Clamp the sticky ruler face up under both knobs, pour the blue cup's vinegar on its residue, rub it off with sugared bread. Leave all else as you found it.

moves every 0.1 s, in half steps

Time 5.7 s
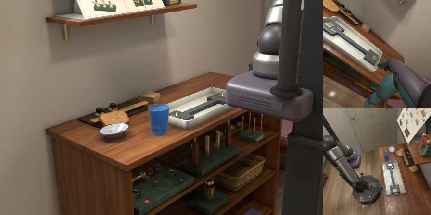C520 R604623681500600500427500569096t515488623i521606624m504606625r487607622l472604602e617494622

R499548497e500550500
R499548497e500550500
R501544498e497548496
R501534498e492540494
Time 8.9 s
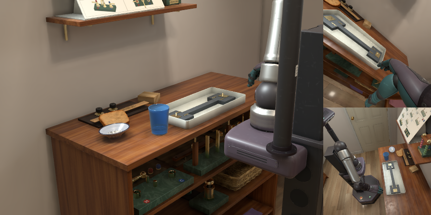C520 R604633681500600500427500569096t515488623i521606624m504606625r487607622l472604602e601526601

Re485542474
Re485542474
Re485544476
Re485544476
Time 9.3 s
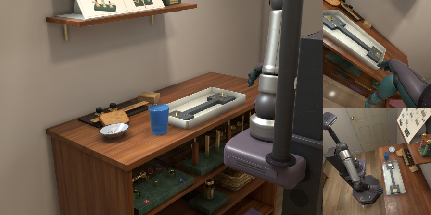C520 R604633681500600500428500569096t515488623i521606624m504606625r487607622l472604602e598533597

Re488542480
Re491536484
Re493528487
R501502498e496522491
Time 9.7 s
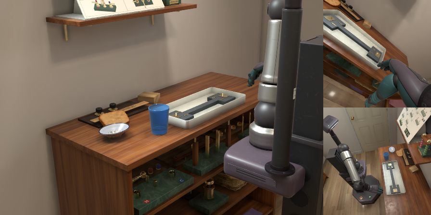C520 R604633681500600500428500569096t515488623i521606624m504606625r487607622l472604602e596540593

Re497518494
hold
Re497510496
hold
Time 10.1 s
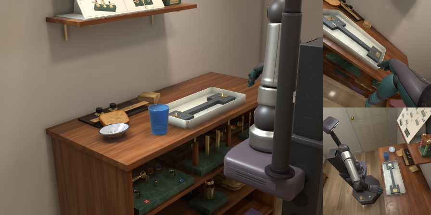C520 R604633681500600500428500569096t515488623i521606624m504606625r487607622l472604602e595542592

hold
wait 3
Ri501500500r500492501l500499501
Ri502500500m501500500r500462496l502480507
Rm502500500r502437471l505448499
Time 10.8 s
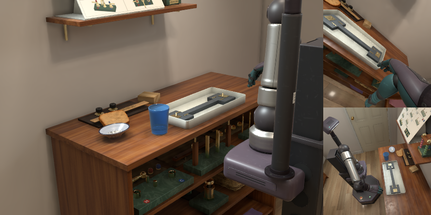C520 R604633681500600500428500569096t515488623i522605624m504606625r487595623l472600604e595543592

Ri502500500m502500500r502445450l507437472
Rr502471450l505456452
Rr501494474l502485459
Rl500500480
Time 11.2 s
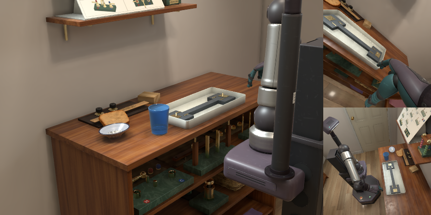C520 R604633681500600500428500569096t515488623i524605624m506606625r489540570l478538565e595543592

Rr501500498
R489500499t500511501i500485501m500488500r500501496l501500498
R471500496t500512501
R438502489t500513501i500487500m500488500r500500498
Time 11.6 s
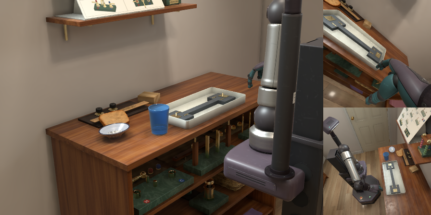C520 R603633681500600500428500569091t515493624i524597626m506600625r490540567l479539560e595543591

R403502482t500512500i500490500m500488500
R375502479t500513500i500488500m500488500
R358504476498500499500t500512500i500488500m500488500
R352504475t500511500i500489500m500488500
